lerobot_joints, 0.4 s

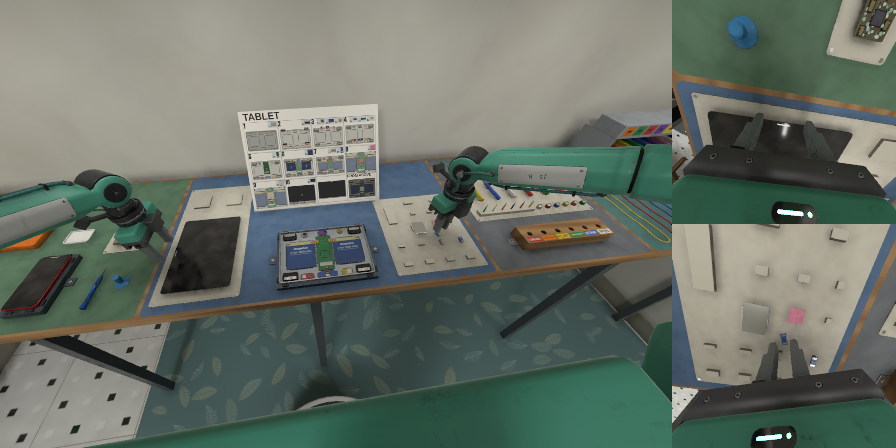R joints 103 59 -123 100 -87 67 19, 570 -383 31, 0 1 -100, 33 -94 -1, 18. L joints 88 60 -103 93 93 -73 -58, 599 391 32, 0 -8 -100, 100 -1 0, 60. Torso joints 591. Base. Camera 131 -11 574, 67 -10 -74, -14 -99 0
{"right_j1.pos": 102.7, "right_j2.pos": 58.5, "right_j3.pos": -122.9, "right_j4.pos": 99.8, "right_j5.pos": -86.6, "right_j6.pos": 67.2, "right_j7.pos": 19.1, "right_grip.pos": 16, "left_j1.pos": 88.5, "left_j2.pos": 60.1, "left_j3.pos": -103.1, "left_j4.pos": 93.0, "left_j5.pos": 92.6, "left_j6.pos": -72.9, "left_j7.pos": -58.4, "left_grip.pos": 54, "t1.pos": 591.2, "forward.pos": 0.0, "left.pos": 0.0, "turn_left.pos": 0.0}

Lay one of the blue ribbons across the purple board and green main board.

{"right_j1.pos": 102.6, "right_j2.pos": 58.6, "right_j3.pos": -123.0, "right_j4.pos": 99.7, "right_j5.pos": -86.8, "right_j6.pos": 67.0, "right_j7.pos": 19.0, "right_grip.pos": 16, "left_j1.pos": 88.5, "left_j2.pos": 60.1, "left_j3.pos": -103.1, "left_j4.pos": 92.9, "left_j5.pos": 92.5, "left_j6.pos": -72.9, "left_j7.pos": -58.4, "left_grip.pos": 54, "t1.pos": 591.2, "forward.pos": 0.0, "left.pos": 0.2, "turn_left.pos": 0.0}
